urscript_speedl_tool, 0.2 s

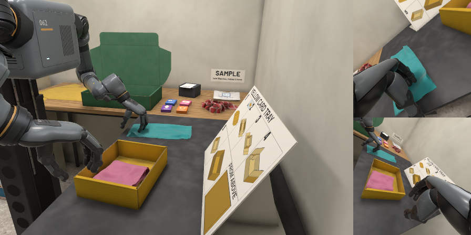R -202 269 417, 16 98 13, 75 -20 63, 34, tips 17 21 123, 26 72 125, 6 71 125, -15 72 121. L -175 426 980, -3 100 0, -99 -3 11, 64, tips 11 20 118, 25 -61 125, 6 -61 125, -14 -60 121. Base. Camera 444, 0 35 93, 100 -1 0

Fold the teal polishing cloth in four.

speedl(in_tool([0.000, 0.000, 0.000, 0.00, 0.00, 0.00]), a=5) # right
rq_move(164) # right
set_thumb([0.000, 0.000, 0.000]) # right
set_index([0.000, 0.000, 0.000]) # right
set_middle([0.000, 0.000, 0.000]) # right
set_ring([0.000, 0.000, 0.000]) # right
speedl(in_tool([-0.002, 0.054, 0.004, 0.26, -0.01, 0.00]), a=5) # left
rq_move(86) # left
set_thumb([0.000, 0.000, 0.000]) # left
set_index([0.000, 0.000, 0.000]) # left
set_middle([0.000, 0.000, 0.000]) # left
set_ring([0.000, 0.000, 0.000]) # left
set_base([0.000, 0.000, 0.00])
